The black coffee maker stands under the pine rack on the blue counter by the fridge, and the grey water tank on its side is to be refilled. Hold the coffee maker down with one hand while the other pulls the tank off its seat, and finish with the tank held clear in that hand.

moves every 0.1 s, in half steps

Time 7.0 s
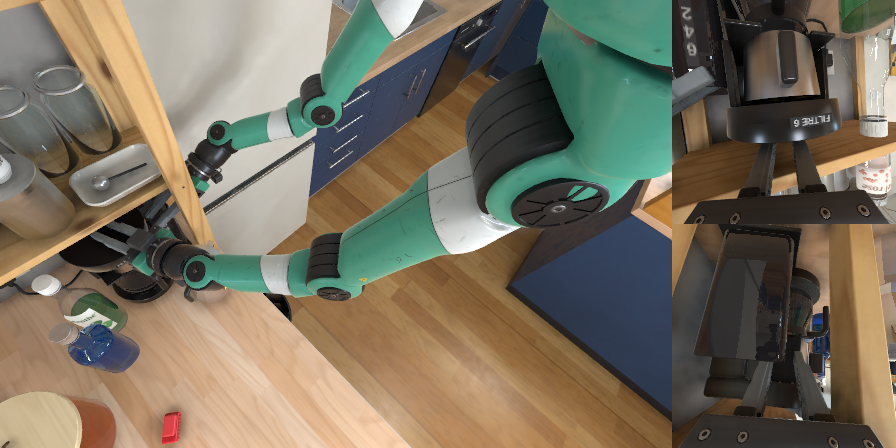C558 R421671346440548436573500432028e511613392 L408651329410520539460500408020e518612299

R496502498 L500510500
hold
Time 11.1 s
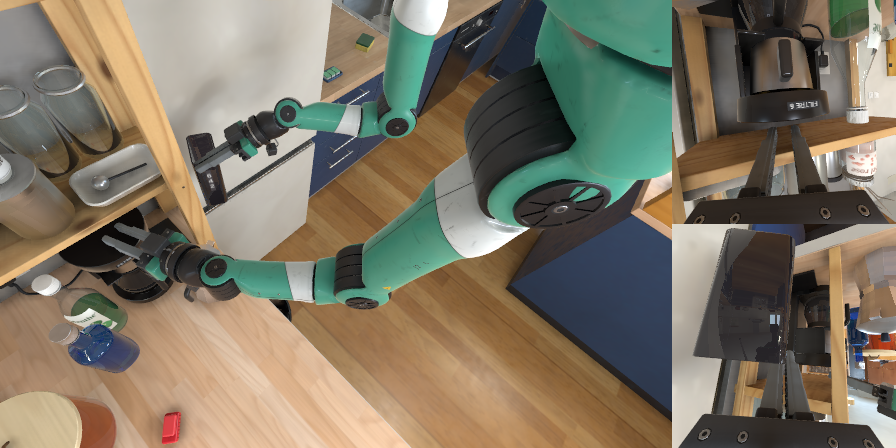C558 R442657376419549468536499407003e553617395 L418647325410521539460500408020e529616297

L613478451
L602482457
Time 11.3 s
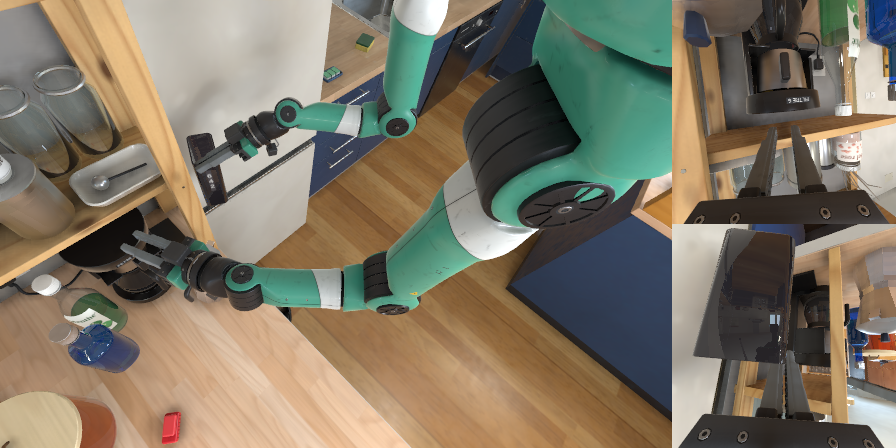C558 R442657376419549468536499407003e553617395 L426646321410521538461500408020e541618296

L581486467
L550490480
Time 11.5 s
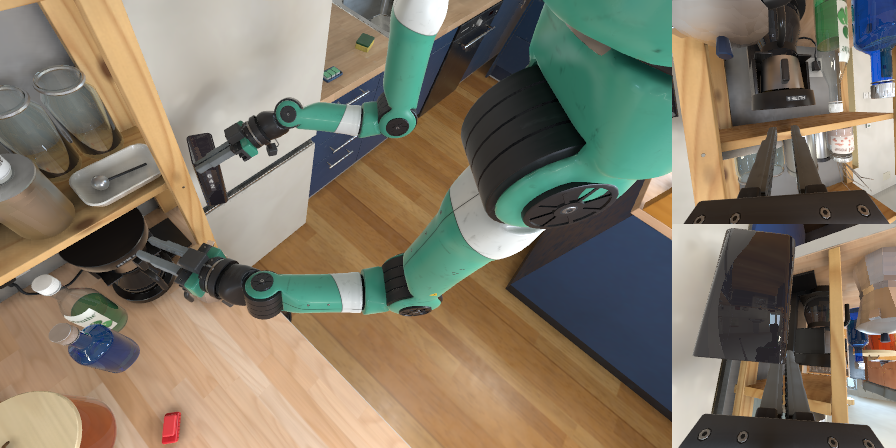C558 R442657376419549468536499407003e553617395 L435645317410521538461500408020e549618296

hold
hold
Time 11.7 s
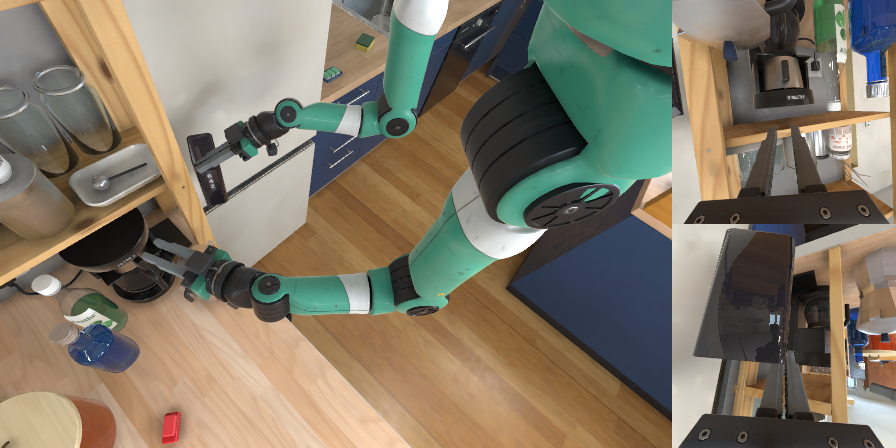C558 R442657376419549468536500407003e553617395 L437644317410521539461500408020e552618296

hold
hold
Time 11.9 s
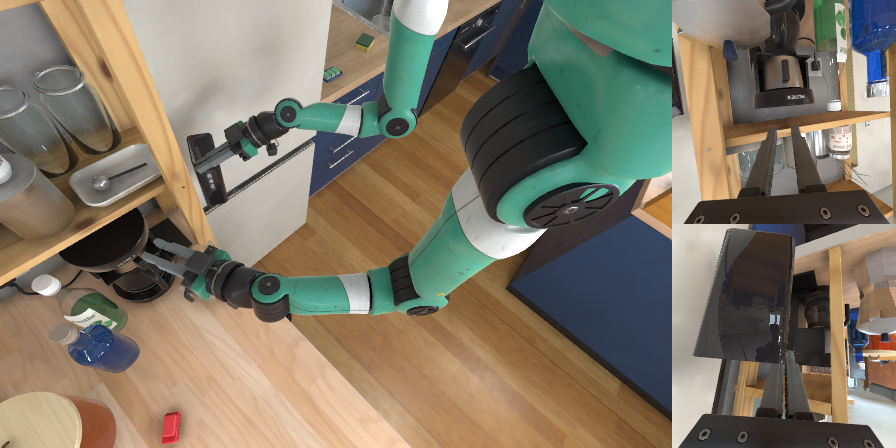C558 R442657376419549468536500407003e553617395 L437644317410521539460500408020e552618296

hold
hold
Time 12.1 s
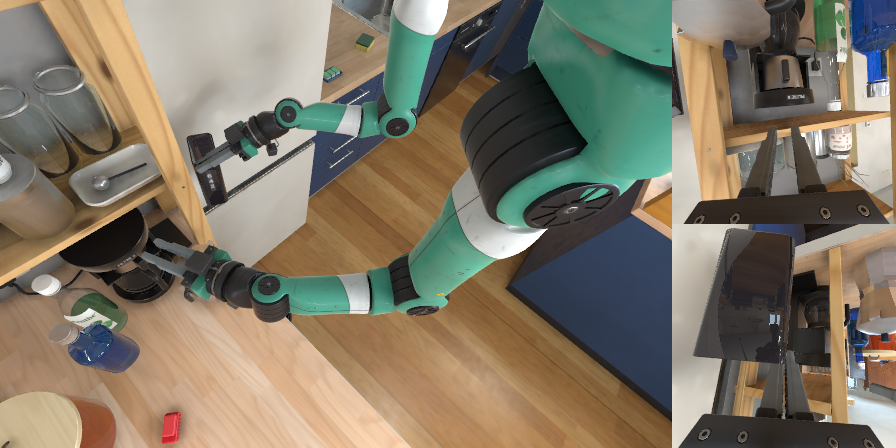C558 R442657376419549468536500407003e553617395 L437644317410520539460500408020e552618296

hold
hold
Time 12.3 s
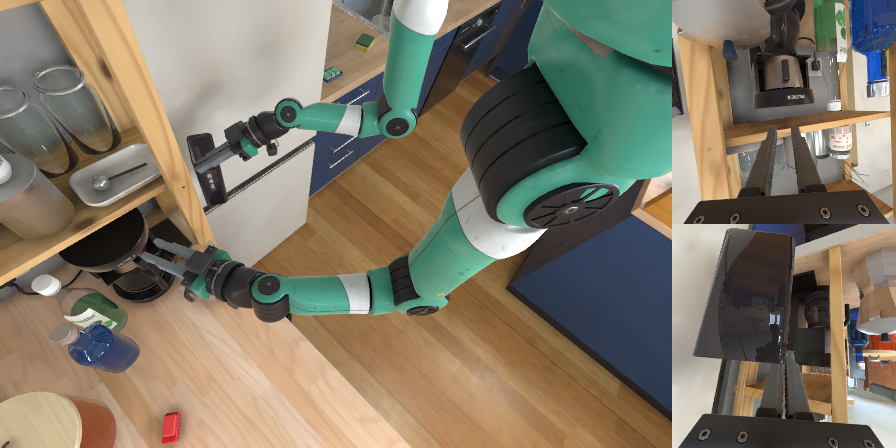C558 R442657376419549468536500407003e553617395 L437644317410520539460500408020e552618296

hold
hold
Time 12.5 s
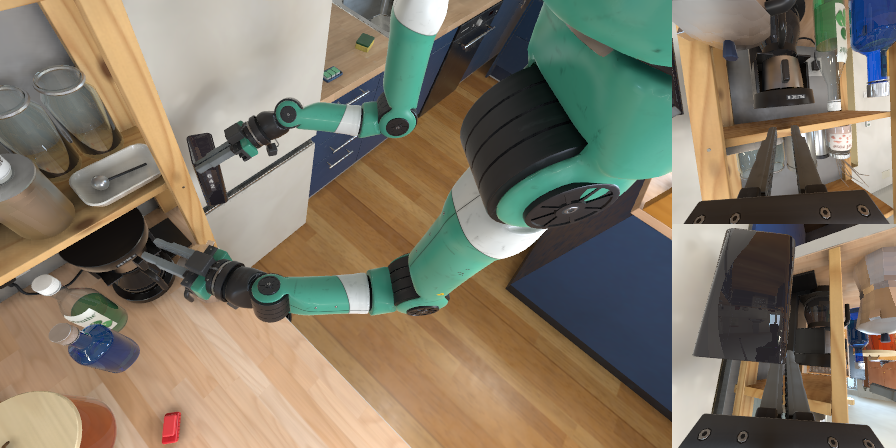C558 R442657376419549468536500407003e553617395 L437644317410520539460500408020e552618296

done
